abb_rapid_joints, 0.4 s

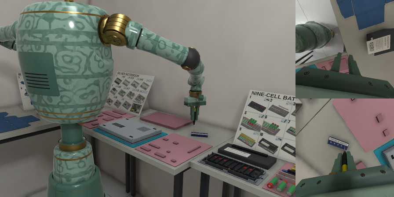R joints 55 57 -77 70 99 -77 -12, 448 -460 99, 0 -1 -100, -73 68 0, 14. L joints 42 90 -71 131 90 -79 18, 264 386 199, 1 0 -100, 76 64 1, 22. Torso joints 467. Base. Camera -842 -786 506, 88 42 -22, 43 -90 1
T_ROB_R: MoveAbsJ [54.7,57.4,-77.5,70.2,98.6,-77.1,-11.6], vmax, fine, tool0;
T_ROB_R: g_MoveTo 13.8;
T_ROB_L: MoveAbsJ [41.9,89.6,-71.1,130.8,89.9,-78.7,18.3], vmax, fine, tool0;
T_ROB_L: g_MoveTo 22.2;
Set_torso [466.7];
Set_base [0.0,0.0,0.0];

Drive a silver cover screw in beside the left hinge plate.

T_ROB_R: MoveAbsJ [55.0,57.7,-77.4,70.6,98.8,-77.6,-11.2], vmax, fine, tool0;
T_ROB_R: g_MoveTo 0.4;
